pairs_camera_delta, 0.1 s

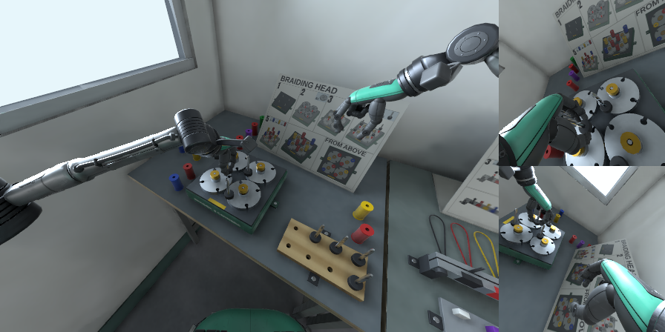R 267 -93 441, 1 71 70, -70 -50 51, 37, tips 15 21 124, 24 73 125, 6 73 125, -10 40 66, -21 39 59. L -66 6 511, 0 71 71, -21 69 -69, 20, tips 15 -30 124, 23 -64 125, 5 -64 124, -10 -43 56, -22 -42 51. Base. Head 1 36. Camera 468, 0 -71 -71

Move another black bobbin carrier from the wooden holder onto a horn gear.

R: position x=+0 y=+0 z=+0 grip=+1 thumb thumb_x=+0 thumb_y=+0 thumb_z=+0 middle middle_x=+0 middle_y=+0 middle_z=+0 ring ring_x=+0 ring_y=+0 ring_z=+0 little little_x=+0 little_y=+0 little_z=+0 | L: position x=+0 y=+0 z=+0 grip=-15 thumb thumb_x=+2 thumb_y=-19 thumb_z=-6 index index_x=-1 index_y=+12 index_z=-4 middle middle_x=+1 middle_y=+8 middle_z=-3 ring ring_x=+0 ring_y=+0 ring_z=+0 little little_x=+1 little_y=+1 little_z=+0 | base forward=+0 left=+0 turn_left=+0.0 | head pan=+0.2 tilt=+0.0
